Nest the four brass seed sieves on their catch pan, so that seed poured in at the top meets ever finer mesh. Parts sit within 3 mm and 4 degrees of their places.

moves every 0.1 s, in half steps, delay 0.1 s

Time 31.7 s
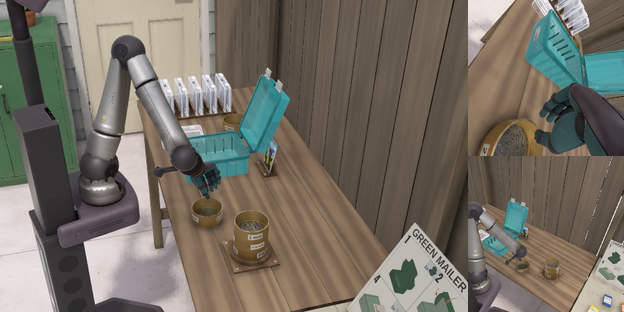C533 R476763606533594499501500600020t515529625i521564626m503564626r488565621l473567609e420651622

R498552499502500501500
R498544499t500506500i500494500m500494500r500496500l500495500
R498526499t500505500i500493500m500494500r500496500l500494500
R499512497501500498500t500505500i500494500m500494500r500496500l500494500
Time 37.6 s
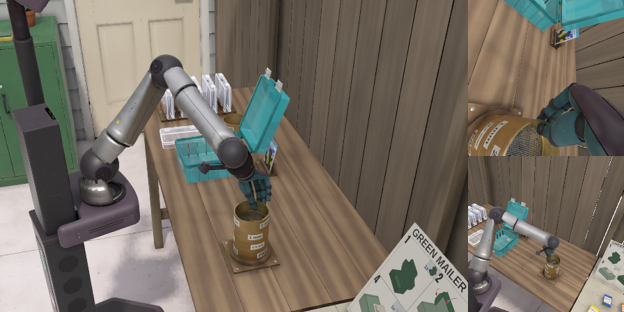C533 R513744564526594479522515596000t515539625i521553626m504552625r487545620l472549610e447662614

R498500499t500493499i500510500m500510500r500511500l500509500
Rt500493499i500513500m500508500r500509500l500511500
Rt500495500i500512499r500510501l500508500
Rt500499500i499502498r500507501l500507500
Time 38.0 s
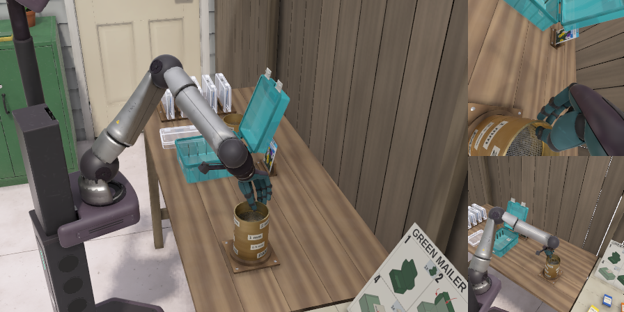C533 R513744564526594479522516596012t515533624i522560627m504560625r487554620l472557609e447662614

R498492499t500498500i499501499m500503500r500508501l500507500
R498472499i499499500m500503500l500505500
R497448503
R495432513503498499500
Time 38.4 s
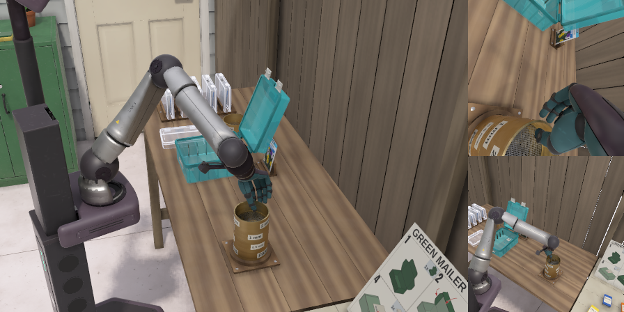C533 R513743564526594479522516596019t515530624i521564625m504563625r487563621l472566609e447662614

R493432538
R486448574503494499500
R481470612503492499500
R474492642503490499500
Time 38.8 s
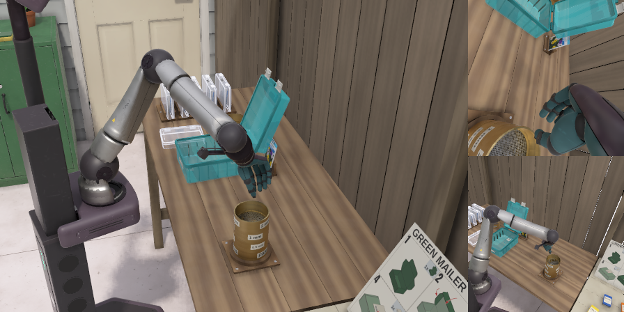C533 R512733569526594480520515597020t515529624i521564626m504564625r487564621l472567609e440658616

R471506656503490497500
R468512661505490498500
R465516662505490498500
R465516662505490498500e416490538
